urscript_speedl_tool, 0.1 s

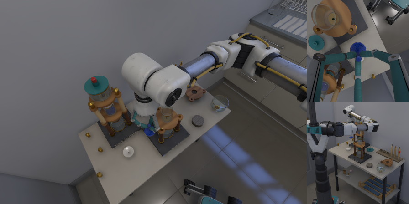R -39 541 250, -1 100 0, -40 -1 -92, 9, tips 0 -9 198, 10 6 199, -10 6 199. Base. Camera 835, -3 83 56, 100 4 0

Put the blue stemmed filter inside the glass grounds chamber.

speedl(in_tool([0.067, -0.192, -0.129, 0.00, 0.00, 0.00]), a=5)
rq_move(255)
set_thumb([0.000, 0.000, 0.000])
set_index([0.000, 0.000, 0.000])
set_middle([0.000, 0.000, 0.000])
set_base([0.000, 0.000, 0.00])
